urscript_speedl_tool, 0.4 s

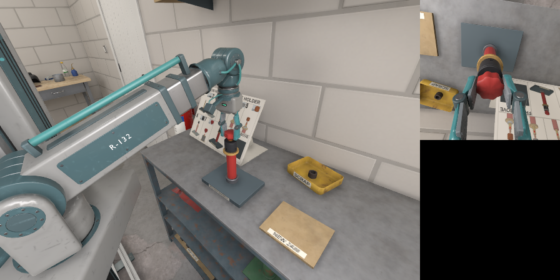R 42 307 568, 0 100 0, -78 0 62, 39. Base. Camera 1336, -4 50 87, 100 9 0

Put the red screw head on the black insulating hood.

speedl(in_tool([0.000, 0.000, 0.000, 0.00, 0.00, 0.00]), a=5)
rq_move(122)
set_base([0.000, 0.000, 0.000])
